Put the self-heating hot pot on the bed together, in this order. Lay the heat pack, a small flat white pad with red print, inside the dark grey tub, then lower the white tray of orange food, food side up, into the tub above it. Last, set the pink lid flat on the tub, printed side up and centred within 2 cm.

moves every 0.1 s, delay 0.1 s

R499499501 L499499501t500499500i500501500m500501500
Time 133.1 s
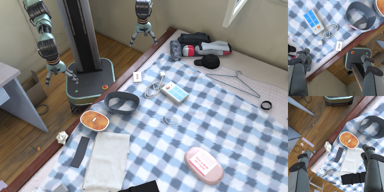C551 R392740468500600500599500517126t500425646i512574647m488574647e362685542 L498736540500600500401500483126t500575645i512426647m488426647e502689619

R492499500 L496503505500501500500t500491500i500509500m500509500
R481498498 L492510511500502500500t500488500i500512500m500512500
R467498495 L487518518500503500500t500489500i500511500m500511500
R457498493 L483525524500504500500t500492500i500511500m500511500
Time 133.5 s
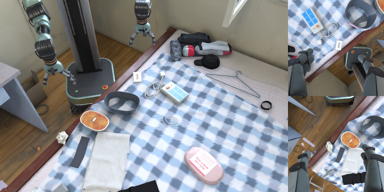C551 R387740467500600500599500517126t500425646i512574647m488574647e360686542 L497739543500600500401500485111t500565646i512436647m488436647e502689621

R459488490498500499500 L481528527500504499500t500494500i500511500m500511500
R468472486496500499500 L481528526499504500500t500494500i500509500m500509500
R484458485494500499500 L485524522499504500500t500494500i500504500m500504500
R498450485493500499500 L488519518500503500500t500495500i500499500m500499500
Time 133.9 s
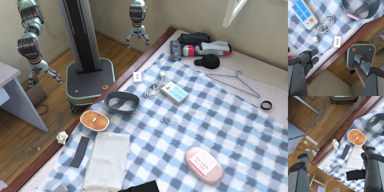C551 R372732462501600496599500517126t500425646i512574647m488574647e352689541 L489751553500600500400500491091t500557646i512448647m488448647e498690631

R508448486492500499500 L492511511500502500500i500506500m500506500
R510448486492500499500 L497504506t500500499i500502500m500502500
R509447486492500499500 L499500502t500499500
R509447485492500498500 Lt500487500i500508500m500508500
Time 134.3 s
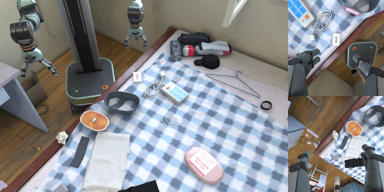C551 R375711456502599485599500517126t500425646i512574647m488574647e353684537 L487755557500600500400500493085t500553646i512451647m488451647e495692636

R509447486492500498500 Lt500499500i500500499m500500499
R508448487493500498500 Lt500501500i500498500m500498500
R508448487493500499500
R509448486492500499500
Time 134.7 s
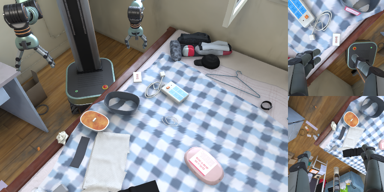C551 R379689449505597474599500517126t500425646i512574647m488574647e357675531 L487755557500600500400500493081t500550646i512452647m488452647e495692636

R509448486492500498500
R509447486492500498500
R508447486492500498500
R508449487492500498500
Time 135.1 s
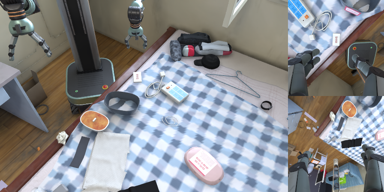C551 R383668443506593464599500517126t500425646i512574647m488574647e359662525 L487755557500600500400500493083t500551646i512451647m488451647e495691636

R507450487492500498500
R508451488492500499500
R506460490494500499500
R504469492495500499500
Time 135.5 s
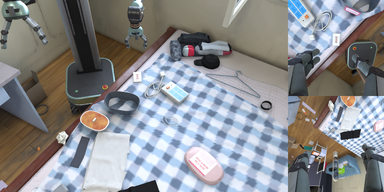C551 R387648437507588454599500517126t500425646i512574647m488574647e360648522 L487755557500600500400500493083t500551646i512451647m488451647e495691636

R501480495497500499500
hold
R499498501
hold
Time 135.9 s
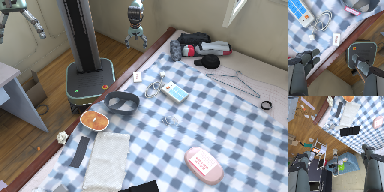C551 R388641435508587451599500517126t500425646i512574647m488574647e360640520 L487755557500600500400500493083t500551646i512451647m488451647e495691636

hold
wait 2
R497499502 L499498502
hold
R497499502 L498498501
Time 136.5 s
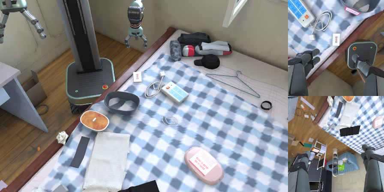C551 R388641435508587451599500517126t500425646i512574647m488574647e360640521 L487755557500600500400500493083t500551646i512451647m488451647e495691637

hold
hold
hold
R499501501 L500501501
R499505501e500506500 L500506501e499508499
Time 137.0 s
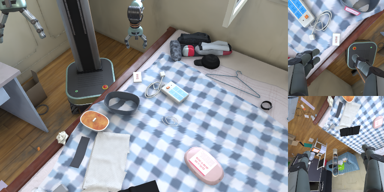C551 R388641435508587451599500517126t500425646i512574647m488574647e360641520 L487755557500600500400500493083t500551646i512451647m488451647e495691637

R499511501e500512500 L499511501e499515499
R498516501e500517500 L499516501e500520498
R498520501e500521500 L499519500e499522499
R498525501e500525500 L499524501e496526499
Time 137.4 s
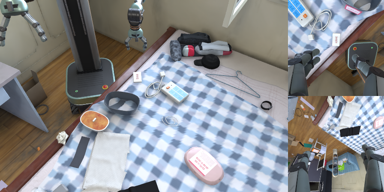C551 R388645435508587451599500517126t500425646i512574647m488574647e360645521 L487760557500600500400500493083t500551646i512451647m488451647e495696637

R499526501e500527501 L499526501e494527499
R499523502e500524500 L500524501e496525499
R499519502e500521500 L500520500e499522499
R498520501e500521500 L499519501e499523499
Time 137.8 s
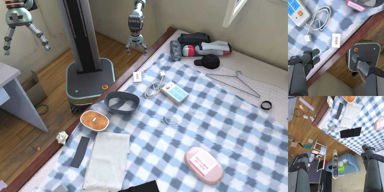C551 R388656435508587451599500517126t500425646i512574647m488574647e360656521 L487771557500600500400500493083t500551646i512451647m488451647e494706637

R498520501e499520500 L499519501e500522499
R498519501e500520500 L499519501e499522499
R499519501e500520500 L499519501e499522499
R499520501e500521500 L499520501e498523499
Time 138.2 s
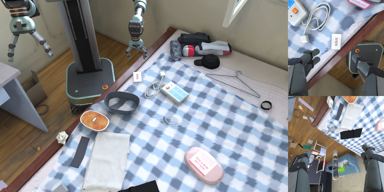C551 R388665435508587451599500517126t500425646i512574647m488574647e360665521 L487779557500600500400500493083t500551646i512451647m488451647e494715637

R499520501e500521500 L499520501e499523499
R499521501e500521500 L499521500e499523498
R499520501e500521500 L499520500e500523498
R498520501e500521500 L500520501e500523499
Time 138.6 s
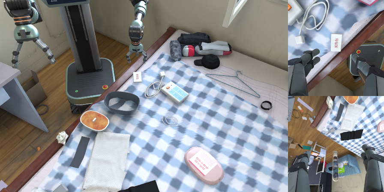C551 R388674435508587451599500517126t500425646i512574647m488574647e360674521 L487788557500600500400500493083t500551646i512451647m488451647e493724637

R498520501e500522500 L500520501e500522499
R498521501e500522500 L499521501e499523499
R499520501e500521500 L499520500e499523499
R499521501e500522500 L499521501e499523499
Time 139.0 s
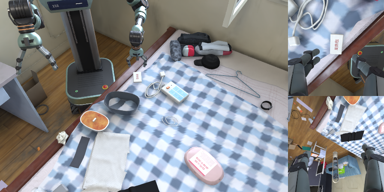C551 R388683435508587451599500517126t500425646i512574647m488574647e360683521 L487797557500600500400500493083t500551646i512451647m488451647e494733637

R499521501e500522500 L500520501e499523499
R499520501e500521500 L500519501e499522499
R499519501e500520500 L499519500e499522499
R498519501e500520500 L499519500e500522499
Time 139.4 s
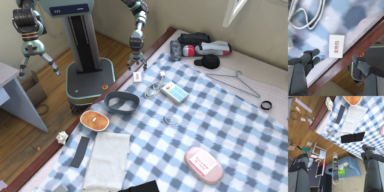C551 R388692435508587451599500517126t500425646i512574647m488574647e360692521 L487806558500600500400500493083t500551646i512451647m488451647e494742637

R498518501e499519499 L499518501e501521499
R498514501e499516499 L500514501e504518499
R499509501e500511499 L500509501e504513499
R499505501 L500505501e501508499
